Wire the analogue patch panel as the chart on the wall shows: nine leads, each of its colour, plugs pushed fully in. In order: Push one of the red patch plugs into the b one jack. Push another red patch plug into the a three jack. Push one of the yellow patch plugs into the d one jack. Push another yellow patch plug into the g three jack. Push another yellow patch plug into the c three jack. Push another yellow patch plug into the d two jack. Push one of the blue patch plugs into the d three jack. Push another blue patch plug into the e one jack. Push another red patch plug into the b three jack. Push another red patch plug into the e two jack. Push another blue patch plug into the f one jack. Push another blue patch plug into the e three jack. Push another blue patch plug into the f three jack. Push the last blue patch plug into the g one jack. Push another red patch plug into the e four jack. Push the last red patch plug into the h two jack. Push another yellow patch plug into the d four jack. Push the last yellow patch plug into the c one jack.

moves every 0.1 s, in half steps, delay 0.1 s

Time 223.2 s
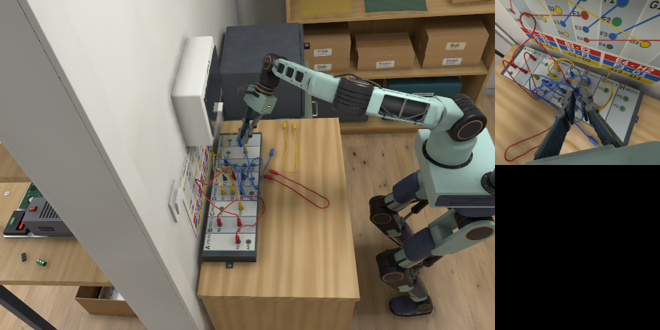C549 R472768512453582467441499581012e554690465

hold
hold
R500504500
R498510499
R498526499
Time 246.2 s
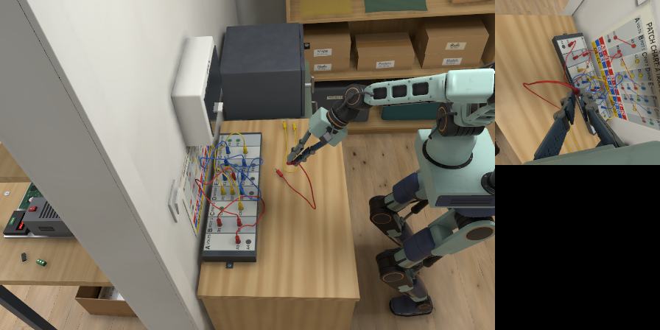C549 R513745465440580494422443525013e619652428

R444522545454532487500e387512538
R439534553458532484500e374532532
R434544557460530484500e370542542
R435546560463528483500e373550551
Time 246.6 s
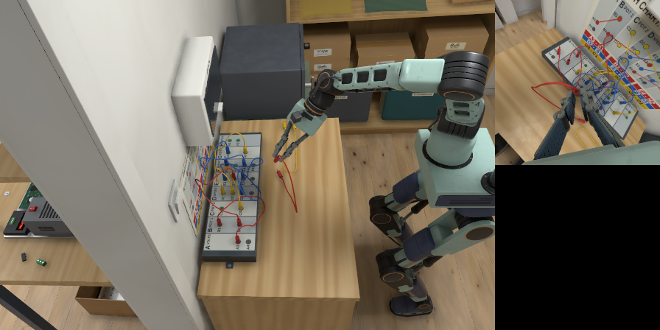C549 R500751475447582480427466559013e593657437

R436550561464528481500e381560558
R442552555468526484500e397562559
R451550549474522485500
R462544537482514491500
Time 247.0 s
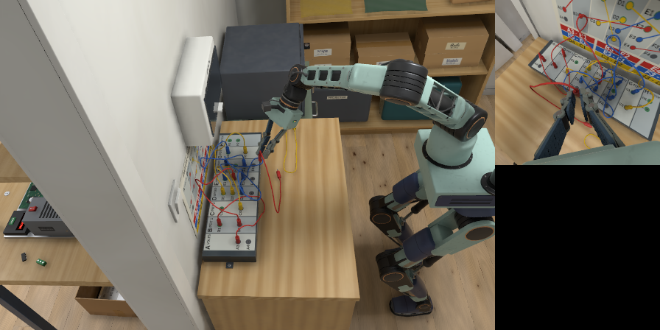C549 R487761488453582469438494578013e571669449

R474542526
R486530515500502500500
hold
R500502500
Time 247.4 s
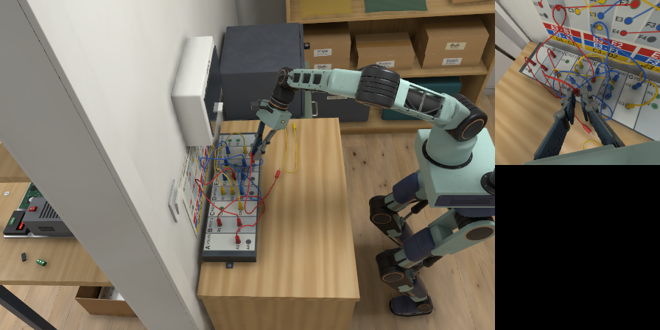C549 R482769493454582466441500581013e565675454

R500500500
hold
R499500502
R496504507500502500500
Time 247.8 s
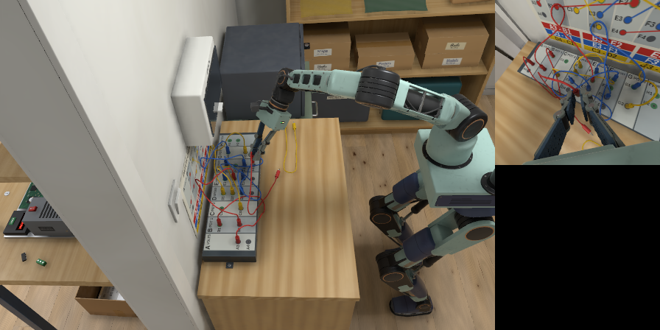C549 R482769493454582467441500581013e565675454

R492512509497502501500
R494526506
R498542503
R500550500
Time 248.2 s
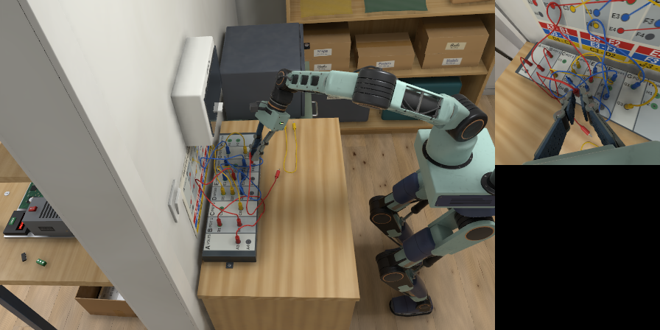C549 R481773494454582466442501581013e562678456

R500554500
R502556501e482532498
R500552500
R498536499
